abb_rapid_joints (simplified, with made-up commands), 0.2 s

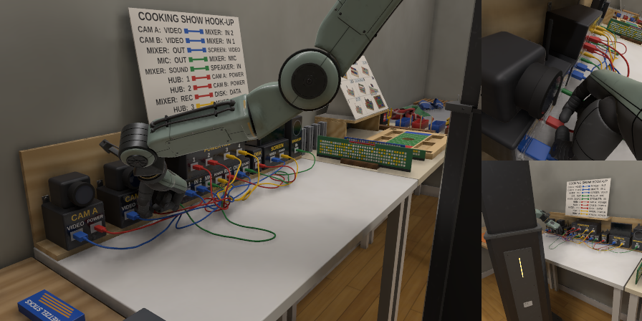R joints 29 27 47 -42 -77 132, 512 -416 39, 22 -28 -93, -81 -59 -1, 0, tips 21 42 128, 24 68 131, 8 54 76, -13 52 67. Torso joints 821. Base. Camera 624 500 426, -33 -90 -27, -94 35 -1
MoveAbsJ [29.4,27.5,47.1,-42.4,-77.4,132.4], v10, fine, tool0;
g_MoveTo 0.0;
Set_thumb [20.7,42.0,128.2];
Set_index [24.5,68.0,131.5];
Set_middle [8.1,53.6,76.2];
Set_ring [-13.4,51.8,67.3];
Set_torso [821.4];
Set_base [0.0,0.0,0.0];

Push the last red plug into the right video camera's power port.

MoveAbsJ [29.6,29.0,44.8,-42.6,-76.4,132.8], v50, fine, tool0;
Set_thumb [27.7,64.0,117.2];
Set_index [30.5,44.0,112.5];
Set_middle [8.1,53.7,76.1];
Set_ring [-13.3,51.9,67.3];
Set_base [0.2,0.0,0.0];
